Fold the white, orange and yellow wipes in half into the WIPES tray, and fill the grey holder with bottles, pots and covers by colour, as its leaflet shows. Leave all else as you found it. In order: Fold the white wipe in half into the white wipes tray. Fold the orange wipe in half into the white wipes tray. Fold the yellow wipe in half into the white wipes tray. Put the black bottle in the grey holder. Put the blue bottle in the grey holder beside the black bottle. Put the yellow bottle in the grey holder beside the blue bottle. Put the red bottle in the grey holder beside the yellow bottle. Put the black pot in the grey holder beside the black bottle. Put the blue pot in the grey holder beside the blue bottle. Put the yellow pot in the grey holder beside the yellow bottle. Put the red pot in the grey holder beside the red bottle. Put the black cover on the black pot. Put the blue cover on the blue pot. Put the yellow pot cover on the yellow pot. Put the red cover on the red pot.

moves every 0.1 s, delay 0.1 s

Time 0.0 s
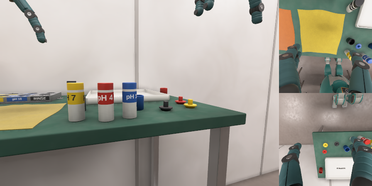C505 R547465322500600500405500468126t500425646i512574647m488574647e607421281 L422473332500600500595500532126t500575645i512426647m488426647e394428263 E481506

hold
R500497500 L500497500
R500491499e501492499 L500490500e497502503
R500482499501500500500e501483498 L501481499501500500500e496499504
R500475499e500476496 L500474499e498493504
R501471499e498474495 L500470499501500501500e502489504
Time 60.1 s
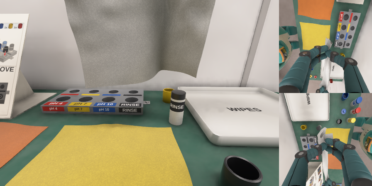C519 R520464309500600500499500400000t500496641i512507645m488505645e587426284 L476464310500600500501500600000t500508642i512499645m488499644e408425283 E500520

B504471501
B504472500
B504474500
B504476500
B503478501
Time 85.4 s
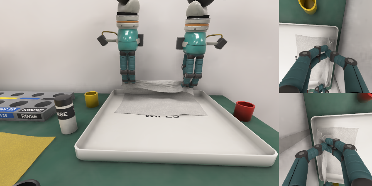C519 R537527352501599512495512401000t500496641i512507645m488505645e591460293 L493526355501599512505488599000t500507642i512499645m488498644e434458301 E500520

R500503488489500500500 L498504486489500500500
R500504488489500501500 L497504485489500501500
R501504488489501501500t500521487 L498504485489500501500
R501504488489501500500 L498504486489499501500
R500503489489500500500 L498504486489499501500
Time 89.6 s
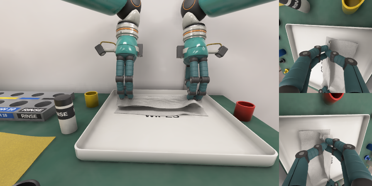C519 R536531336498595468495468405000t500496642i512507645m488505645e583466297 L492531336498595468505532594000t500508642i512499645m488499644e440466302 E500520

R501487506507500500500 L499483508507500500500
R502486508509500500500 L499482509508500500500
R502486509509500499500 L499483510509500500500
R501486511510500499500e506485496 L499483512510499500500
R501488512511500499500 L499485514510499500500
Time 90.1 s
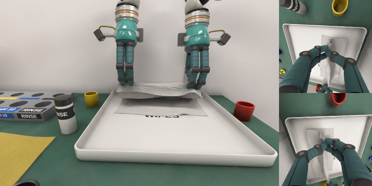C519 R537524340499598482496482402000t500496642i512507645m488505645e586461295 L492522340499598482505518598000t500508642i512499645m488499644e437459302 E500520

R502490513512501500500 L499487515511500500500
R502493513512500500500 L499490516511500500500
R502494515513500499500 L500493518512500499500
R502495516513500499500 L499496519513500499500
R501497516513500499500 L499498520513500500500
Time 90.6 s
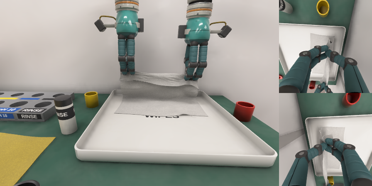C519 R537520348500600504496504400000t500496642i512507645m488505645e590456293 L493518349500600502505498600000t500508642i512499645m488499644e435454301 E500520

R502498516512501500500 L499498520512499500500
R502501515510501500500 L499500518510499499500
R502505512508500500500 L499503516509500499500
R501508510507500499500 L499507514508500500500
R502509509506500499500 L499510512506500500500
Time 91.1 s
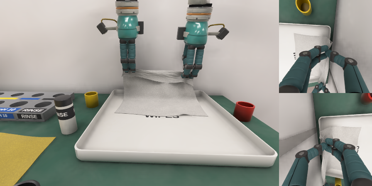C519 R538521356501598522495522403000t500496641i512507645m488505645e592456293 L494518359501598521505479598000t500507642i512499645m488498644e434454301 E500520

R501510508504500500500 L498511509505499500500
R501510506 L498512507
R501509500498501500500 L498511501499500500500
R501508495494501500500 L498510494494500500500
R501507493491500500500 L498509490491499501500
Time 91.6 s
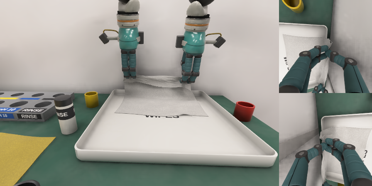C519 R538526358501597524495524403000t500496641i512507645m488504645e591458293 L494524362501597524505476597000t500507642i512499645m488498644e434457301 E500520

R501507492490500500500 L498510489490499501500
R501507492490500500500 L498511489490500500500
R501507493491500500500 L498511490491500500500
R501507492491501500500 L498510490491500501500
R501507493491501500500 L499510491491500501500
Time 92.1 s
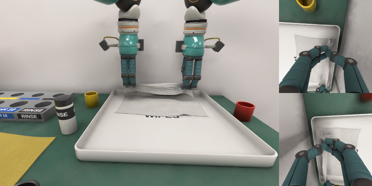C519 R538530353500600507496507400000t500496641i512507645m488504645e588461295 L494530355501600507505493600000t500507642i512499645m488498644e437461302 E500520

R501508498494500500500 L499509496494499500500
R501508502 L498508502
R501508505 L498507506
R501508506 L498508507500500501500
R501509506 L498508506
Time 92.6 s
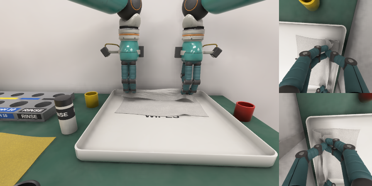C519 R538534353500600500496500400000t500496641i512507645m488504645e585464296 L494535355501600500505500600000t500507642i512499645m488498644e441465302 E500520

R501508505 L498507506
R501505503 L498504504
hold
hold
hold
hold
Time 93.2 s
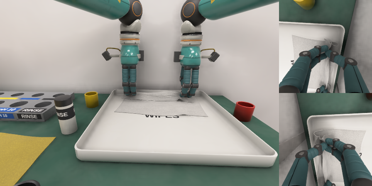C519 R538537355500600500496500400000t500496641i512507645m488504645e583466297 L494537357500600500505500600000t500507642i512499645m488498644e444467302 E500520

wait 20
R501500495 L498500496
R501500490 L498500491
R501500488 L498500488
R500500488 L497500488
R500500488 L497501488e488494499
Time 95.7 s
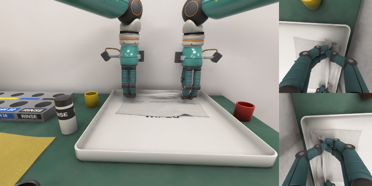C519 R538537351500600500496500400000t500496641i512507645m488504645e586466296 L494537353500600500505500600000t500507642i512499645m488498644e440466302 E500520

R501500488 L497501487
R501500488 L497500487
R501501488 L497500488
R501500488 L497500488
R501500488 L497500489
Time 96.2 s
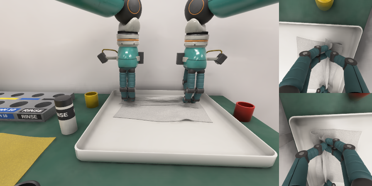C519 R537537345500600501496501400000t500496641i512507645m488504645e590465294 L493538346500600500505500600000t500507642i512499645m488498644e435464302 E500520

R501500493 L497500493
hold
hold
hold
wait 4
R501498500496501500500 L498497501496500501500
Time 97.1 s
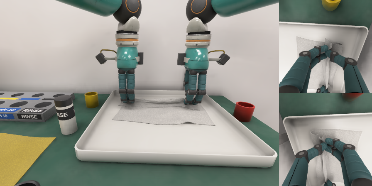C519 R537537342500600500496500400000t500496642i512507645m488504645e592464293 L493538344500600500505500600000t500507642i512499645m488498644e432464302 E500520

R501495501492501500500 L498495502492500501500
R502493502490500500500 L498493502490499501500
R501493501490500500500 L498493501490499500500
R501496497490500500500 L498495498491500500500
R501498493491500500500 L498499494491500501500
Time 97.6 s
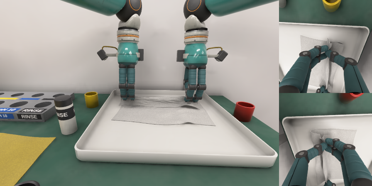C519 R537535342499599488495488401000t500496641i512507645m488504645e587465295 L493536344500599487505513599000t500508642i512499645m488499644e438465302 E500520

R501500491491501500500 L498500492490500501500
R501500491490501500500 L499499492490500501500
R501500491490500500500 L498500492490499501500
R501500491490500500500 L498500491491499501500
R501500491490500500500 L498500491491500501500
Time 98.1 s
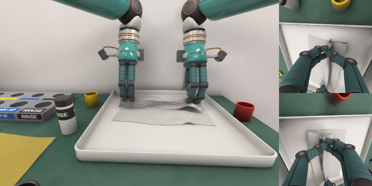C519 R537535338499596471495471404000t500496641i512507645m488504645e583467296 L493535339499596470505530595000t500508642i512500645m488499644e444468302 E500520

R501500492491500500500 L498500492491500501500
R501500495494500500500 L498500495494500500500
hold
hold
hold
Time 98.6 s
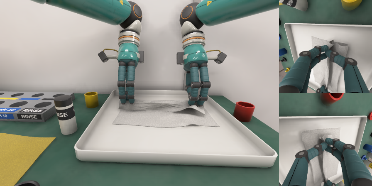C519 R537535334498591459496459409000t500496641i512507645m488504645e580469297 L493535336498592460505540591000t500508642i512500645m488499644e447470302 E500520

hold
R501499499499501500500 L499497500498498501500
R501499498 L499494499496496501500
R501498497498500500500 L498492498495496500500
R501498496497500500500 L498493497494495500500
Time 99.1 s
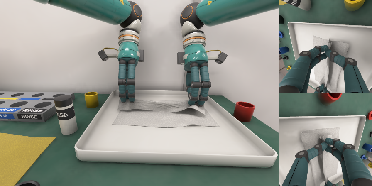C519 R537534333498591458496458409000t500496641i512507645m488504645e581469297 L493534335499590456502544590000t500508642i512500645m488499644e448470301 E500520

R501499495497500500500 L498495496494494501500
R501500494497500499500 L498497495495494501500
R501500494497500499500 L498498494496494500500
R500500495497500500500 L497499492496494500500
R501500495497500500500 L497499491496495500500
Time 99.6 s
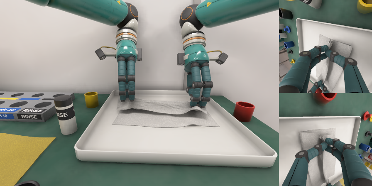C519 R537534330498589454496454412000t500496641i512507645m488504645e580470297 L493532332504586449493551586000t500508642i512500645m488499644e448471301 E500520

R501500495497500500500 L498499491496495500500
R501500496 L499499492497496500500
R501499497498501500500 L498500494498496500500
R501499498 L498499496
hold
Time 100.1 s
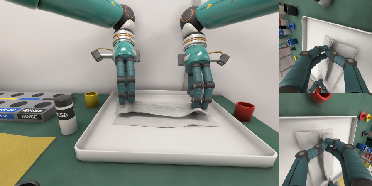C519 R537534328497587450496450414000t500496641i512507645m488504645e581471297 L493532328508583445488556582000t500508642i512500645m488499644e443472302 E500520

hold
hold
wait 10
R501501500502500499500 L498502501502501500500
R501502499504500499500 L499504501504502500500
R501501498505500500500 L499505501504502501500
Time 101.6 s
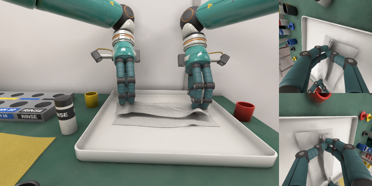C519 R537534328498587452496452413000t500496641i512507645m488504645e581471297 L493533328508584446489554583000t500508642i512500645m488499644e442472302 E500520

R501501498505500500500e510493497 L499505501505502501500
R501502499507500499500 L499504501507503501500
R501502500508500499500 L498503501510503501500
R501501500509500500500 L498503502511503501500
R501501500510500500500 L498503502512503501500
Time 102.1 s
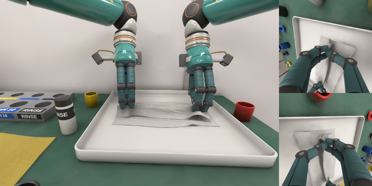C519 R537536328498593462496462407000t500496641i512507645m488504645e586468295 L493535329504590458493543590000t500508642i512500645m488499644e438470302 E500520

R501502500510500500500 L499502501512503501500
R501502500510500499500 L498502501511504501500
R501502500509501499500 L498503501511504501500
R501501500509501500500 L498503501511503501500
R501502500510500500500 L498503501512503501500
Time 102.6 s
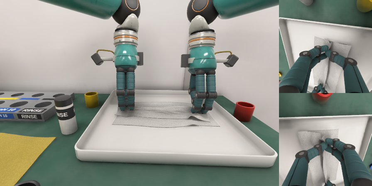C519 R537537328499598479495479402000t500496641i512507645m488504645e593465293 L493537330501597477499523597000t500507642i512500645m488499644e432466302 E500520

R501502500509500500500 L498503501511503500500
R501501500505500500500 L499502501507502500500
R501500500
hold
hold
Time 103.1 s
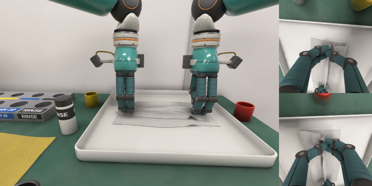C519 R537538328499599489496489401000t500496641i512507645m488504645e596464291 L493538330500599490502510599000t500507642i512500645m488499644e428464301 E500520

R501500500502501499500 L498500499501501500500
R501501500504500499500 L498501499503501500500
R500501499504500500500 L498502498504501500500
R501502500504500500500 L499502498504501501500
R501502500504500500500 L499502498504501501500
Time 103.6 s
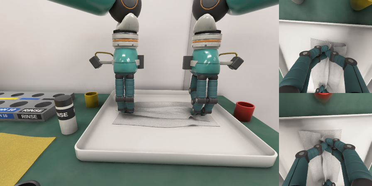C519 R537538328499600494495494400000t500496641i512507645m488504645e597464290 L493539330500600494504506600000t500507642i512500645m488499644e427464301 E500520

R501502500504500500500 L499502498504501500500
hold
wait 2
Rt500519489i500481490m500482490 Lt500479488i500518489m500516491
R501501500500501499500t500507497i500491496m500493496 L498501499t500490496i500506496m500505497
Rt500494502i500502500m500505500 L498501498t500503502i500492501m500492502
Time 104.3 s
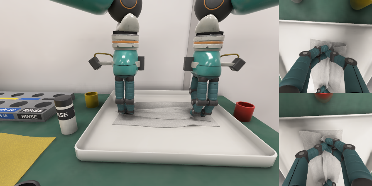C519 R537538328499600498496498400000t500496641i512507645m488504645e599463290 L493539329500600498505502600000t500507642i512500645m488499644e426463301 E500520

Rt500489504i500507501m500509501 Lt500507503i500487501m500489502
R501501500500500500500t500484504i500511501m500512501 L499501498t500513504i500484501m500485502
R500500500t500489503i500509502 L500500498t500510503i500489501m500492501
Rt500487502i500512501m500513501 L500499498t500509501i500491501m500491501
Rt500490501i500510501m500508501 L500500499i500496500m500495500
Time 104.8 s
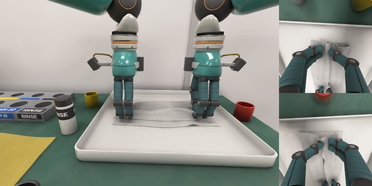C519 R537539328500600498495498400015t500484645i512515646m488516646e599463290 L493539328500600498505502600015t500517646i512484646m488485647e425463301 E500520

Rt500487500i500512500m500508500 L500500499t500509500i500495500m500494500
Rt500488500i500510500m500507500 L500500498i500497500
Rt500488500i500510500m500508500 Lt500509499i500494500m500494500
R499500500t500494500i500511500m500510500 L500500499t500507499
L500500498t500507500i500494500m500494500
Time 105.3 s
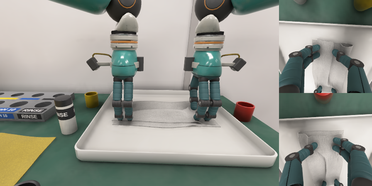C519 R537539328500600498495498400041t500469645i512528646m488526646e599463290 L492539328500600498505502600033t500528646i512477647m488477647e425463301 E500520

Rt500495501i500509500m500510500 Lt500502500i500494500m500494500
Rm500508500 L500500499t500501500i500494500m500494500e501496500
Rt500502500i500499500m500499500 L500500499
Rt500513497i500489499m500488499 L500499499
Rt500524493i500479497m500479497 L500500499
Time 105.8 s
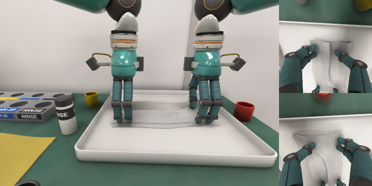C519 R537538328500600498495498400055t500465646i512538646m488537646e598463290 L492539327500600498505502600047t500533645i512469647m488469647e425462300 E500520

Rt500528490i500476495m500476494
Rt500518494m500483496
Rt500482506i500510503m500512503
Rt500473508i500518504m500520505
hold
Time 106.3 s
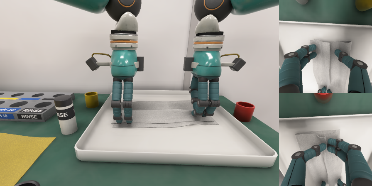C519 R537539328500600498495498400009t500489640i512516643m488514643e598463290 L492539327500600498505502600047t500533645i512468647m488468647e425462300 E500520

Ri500507501
hold
Rm500503500
hold
Rt500498500i500502500m500504500 Lt500502500i500498500m500497500
Ri500503500
Rm500503501 Li500498500m500498500
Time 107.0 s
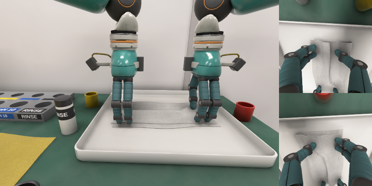C519 R537538328500600498495498400048t500467645i512532646m488533646e598463290 L492539327500600498505502600048t500533645i512468647m488468647e425462300 E500520

Rt500499501
R500500501t500498501i500503501m500502501 Lt500503500i500497500m500497500
Rt500497500i500501500
Rt500497500m500502500 L500500501m500498500
hold
R500501501t500496501i500501500m500503500 Lt500503500i500497500m500497500
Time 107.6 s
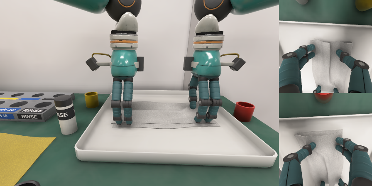C519 R537538328500600498495498400053t500465645i512534646m488535647e598463290 L492539327500600498505502600056t500537645i512464647m488464647e425462300 E500520

hold
Rt500496500 Lm500498500
Rm500502500
Rt500496500i500502500m500503500 Lt500503500i500497500m500497500
R500501501
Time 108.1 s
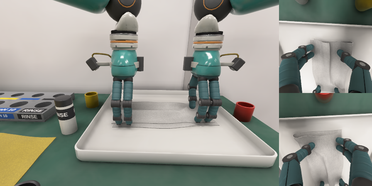C519 R537538328500600498495498400056t500462646i512535646m488536647e598463290 L492539327500600498505502600061t500540645i512462647m488462647e425462300 E500520

Rt500497500 Lm500498500
hold
R500500502 L500501502
R500500505 L500500506
R500500508t500499500 L500500509
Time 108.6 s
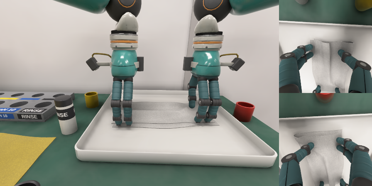C519 R537538329500600498495498400060t500460645i512536646m488538647e598463290 L492539327500600498505502600065t500542645i512459647m488459647e425462300 E500520

R500501509t500501500i500499500m500499500 L500500510
R499501510t500506499i500495499m500495499 L499500510
R499500509t500511499i500492499m500491499 L499500510
R499500509t500510499i500492499m500491499 L499500510
R499500509i500494500 L500500511
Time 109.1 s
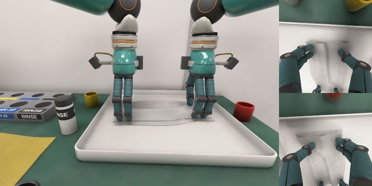C519 R537538333500600498495498400050t500466645i512532646m488534646e596464291 L492539332500600498505502600065t500542645i512459647m488459647e427463301 E500520

R499500509m500496500 L500500511
R500500510i500497501 L500500510
R499500509t500500501i500499501 L499500510
R499500509 L499500511
R500500509i500499500 L499500511
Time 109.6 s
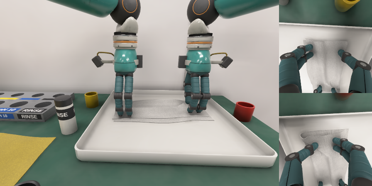C519 R537538338500600498495498400038t500472644i512526646m488528646e593465293 L492539338500600498505502600065t500542645i512459647m488459647e429464301 E500520

R500500509 L500500510
R499500508 L500500509
hold
R500501501m500500501
L500500500
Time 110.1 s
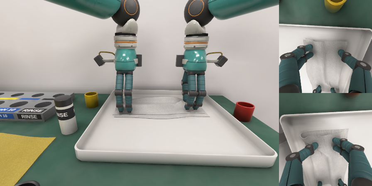C519 R536538342500600498495498400037t500472645i512526646m488527646e590465294 L492539342500600498505502600065t500542645i512459647m488459647e432465301 E500520

hold
R500500500m500499500
R500499500 L500498500
R500497499 L500497500
R500497499 L500496500
R500497499t500495500i500507500m500505500 L500496500
R500497499t500490500i500511500m500510500 L500496500
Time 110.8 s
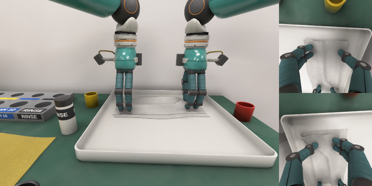C519 R537538342500600498495498400037t500472645i512526646m488527647e591465294 L492538342500600498505502600065t500542645i512459647m488459647e431464301 E500520

R500494499 L500494500
R500487499i500506500 L500487500
R500480499t500501500i500499500m500499500 L500480499t500494500i500506500m500506500
R500475498t500512499i500491499m500490499 L500475498t500498500i500501500m500501500
R499474497t500505500i500495500m500495500e501483498 L499473496t500489499i500508499m500508499
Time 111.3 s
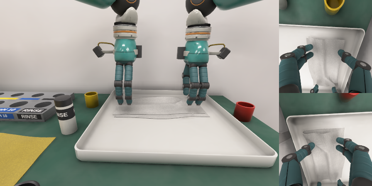C519 R537532342500600499495499400056t500463645i512536646m488536647e592462293 L492532342500600498505502600063t500541645i512460647m488460647e431461301 E500520

R499473495t500504500i500497500m500496500 L498472495t500496500i500505500m500505500
R498472492t500498501i500500501m500501501 L497472492t500495500i500505500m500505500
R495472487 L494473487i500501500m500501500
R492471481 L490472482t500485497i500511498m500511498
R489473474 L486473475t500500501i500501500m500501500
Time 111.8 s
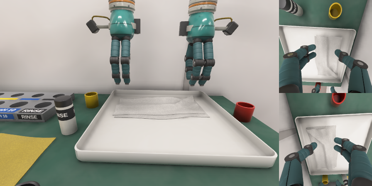C519 R535518338500600498495498400045t500468646i512530647m488531647e593454291 L490518339500600498505502600049t500533645i512467646m488467646e427453300 E500520

R487476469 L483476470t500502501i500500501m500500501
R488480467 L483480467
R489485466 L484485466
R491491467 L486491467
R493493468 L488494469
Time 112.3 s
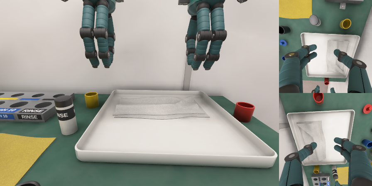C519 R529506321500600499495499400045t500468646i512530647m488531647e596447289 L482506323500600499505501600045t500531645i512469647m488469647e413445294 E500520

R494495468500500500500 L489495469500500500500e483491489
R495497468 L489496469e485491489
R496497470500501500500 L490497470e487493490
R496498473 L492499473500500500500
R497499476500500500500 L493500476
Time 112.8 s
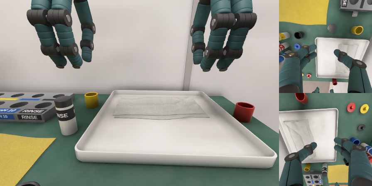C519 R526503304500600499495500400045t500468646i512530647m488531647e598444286 L476503306500600499505501600045t500531645i512469647m488469647e403441288 E500520

R498500480500500500500 L495500481500501500500
R499500489 L497499490
hold
hold
hold
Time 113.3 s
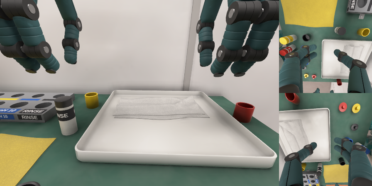C519 R525503296500600500494500400045t500468646i512530647m488531647e599443286 L473503298500600500506500600045t500531645i512469647m488469647e399440286 E500520

hold
hold
B500502500
B499504500
B498506500
B498508500
